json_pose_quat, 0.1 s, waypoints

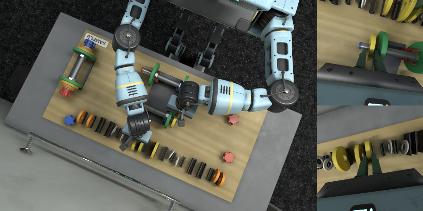R 728 -52 93, 31 0 -95, 0 -100 0, 12. L 564 70 120, 34 -1 -94, -1 -100 0, 19. Base. Camera 664 36 1160, -10 -5 -99, -40 92 -1
{"right": {"position": [0.728, -0.052, 0.093], "rotation": [0.001, 0.987, 0.000, 0.159], "gripper": 0.012}, "left": {"position": [0.564, 0.070, 0.120], "rotation": [0.003, 0.985, -0.003, 0.171], "gripper": 0.019}, "base": [0.000, 0.000, 0.000]}

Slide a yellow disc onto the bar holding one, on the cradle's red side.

{"right": {"position": [0.727, -0.052, 0.092], "rotation": [0.000, 0.987, 0.000, 0.159], "gripper": 0.000}, "left": {"position": [0.564, 0.070, 0.119], "rotation": [-0.002, 0.985, -0.004, 0.172]}}
